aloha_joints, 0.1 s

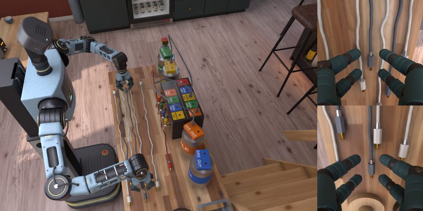R joints -10 73 6 103 73 -90 12, 390 -464 70, -1 2 -100, 100 -2 -1, 27, tips 18 -22 131, 19 22 131, -19 22 131, -19 -21 131. L joints 41 52 -54 121 64 -98 57, 394 192 71, 1 -2 -100, -100 2 -1, 27, tips 18 21 131, 19 -22 131, -19 -21 131, -19 21 131. Torso joints 696. Base. Camera 399 -929 1206, 11 63 -77, 98 -21 -3
[0.722, 0.915, -0.942, 2.119, 1.108, -1.705, 0.988, 0.24, 0.018, 0.021, 0.131, 0.019, -0.022, 0.131, -0.019, -0.021, 0.131, -0.019, 0.021, 0.131, -0.167, 1.271, 0.097, 1.806, 1.280, -1.566, 0.217, 0.24, 0.018, -0.022, 0.131, 0.019, 0.022, 0.131, -0.019, 0.022, 0.131, -0.019, -0.021, 0.131, 0.696, 0.000, 0.000, 0.000]

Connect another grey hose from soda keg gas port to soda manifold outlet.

[0.715, 0.905, -0.954, 2.103, 1.095, -1.704, 0.996, 0.24, 0.018, 0.021, 0.131, 0.019, -0.022, 0.131, -0.019, -0.021, 0.131, -0.019, 0.021, 0.131, -0.148, 1.266, 0.066, 1.781, 1.269, -1.549, 0.182, 0.24, 0.018, -0.022, 0.131, 0.019, 0.022, 0.131, -0.019, 0.022, 0.131, -0.019, -0.021, 0.131, 0.696, 0.000, 0.000, 0.000]
